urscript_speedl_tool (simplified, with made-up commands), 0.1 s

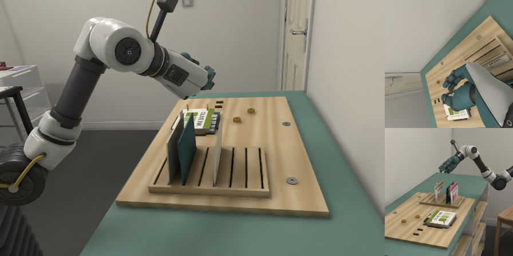R 5 143 617, 24 14 96, 71 65 -27, 12, tips 15 33 124, 24 60 125, 6 61 125, -10 40 66, -21 39 60. Base. Camera 404, -4 43 90, 100 9 0

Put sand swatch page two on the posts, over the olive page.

speedl(in_tool([-0.017, 0.057, -0.149, 0.13, 0.06, -0.74]), a=5)
rq_move(222)
set_thumb([0.000, 0.000, 0.000])
set_index([0.000, 0.000, 0.000])
set_middle([0.000, 0.000, 0.000])
set_ring([0.000, 0.000, 0.000])
set_little([0.000, 0.000, 0.000])
set_base([0.000, 0.000, 0.00])
